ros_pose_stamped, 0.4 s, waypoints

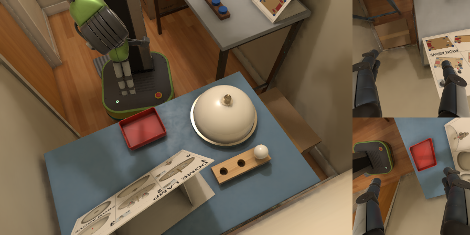R 558 80 273, 0 0 -100, 100 0 0, 126, tips 0 -75 146, 12 74 147, -12 74 147. L 264 736 293, 0 0 -100, -100 0 0, 126, tips 0 75 145, 12 -74 147, -12 -74 147. Base. Camera 1049 187 868, -46 2 -89, 15 99 -5
right_pose: {position: {x: 0.5576, y: 0.0804, z: 0.2734}, orientation: {x: 0.707, y: 0.707, z: -0.001, w: 0.002}}
right_gripper: {position: 0.1261}
right_thumb: {thumb_x: 0.0000, thumb_y: -0.0749, thumb_z: 0.1456}
right_index: {index_x: 0.0115, index_y: 0.0736, index_z: 0.1467}
right_middle: {middle_x: -0.0115, middle_y: 0.0736, middle_z: 0.1467}
left_pose: {position: {x: 0.2642, y: 0.7364, z: 0.2932}, orientation: {x: 0.707, y: -0.707, z: 0.002, w: 0.000}}
left_gripper: {position: 0.1261}
left_thumb: {thumb_x: 0.0000, thumb_y: 0.0752, thumb_z: 0.1454}
left_index: {index_x: 0.0115, index_y: -0.0741, index_z: 0.1465}
left_middle: {middle_x: -0.0115, middle_y: -0.0741, middle_z: 0.1465}
base: {forward: 0.0000, left: 0.0000, turn_left: 0.000}

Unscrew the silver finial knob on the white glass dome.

right_pose: {position: {x: 0.5631, y: 0.0795, z: 0.2706}, orientation: {x: 0.707, y: 0.707, z: -0.002, w: -0.001}}
left_pose: {position: {x: 0.2693, y: 0.7350, z: 0.2929}, orientation: {x: 0.707, y: -0.707, z: -0.001, w: 0.002}}
base: {forward: 0.0826, left: -0.0203, turn_left: 0.033}
